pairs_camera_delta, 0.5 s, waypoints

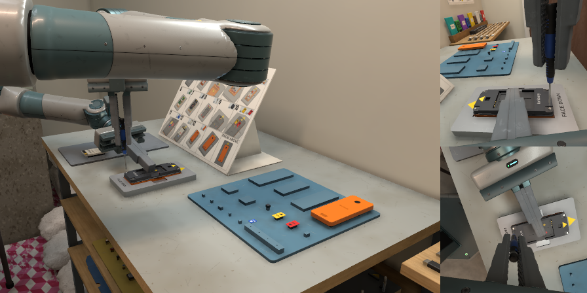R -230 -17 918, 0 94 33, 99 -5 15, 13. L -176 48 962, 65 54 -53, -73 23 -65, 0. Base. Camera 402, 0 -94 -33

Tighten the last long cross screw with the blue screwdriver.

R: position x=+0 y=+8 z=+3 rotation rx=-0.1 ry=+4.9 rz=+1.9 grip=-12 | L: position x=+0 y=+0 z=+0 | base forward=+0 left=+0 turn_left=+0.0
